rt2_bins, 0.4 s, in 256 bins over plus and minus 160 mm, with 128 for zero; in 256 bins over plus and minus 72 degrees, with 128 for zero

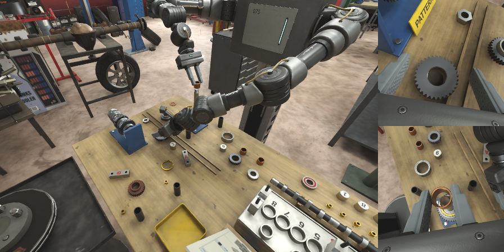R 464 -86 257, 11 65 -76, 98 -17 0, 28. L 652 -124 59, 16 -74 -65, -98 -21 0, 85. Base. Camera 958 410 618, -50 -55 -67, -74 67 0

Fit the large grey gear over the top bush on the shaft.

0 128 128 109 128 128 128 216 128 128 128 128 128 128 58 128 128 128
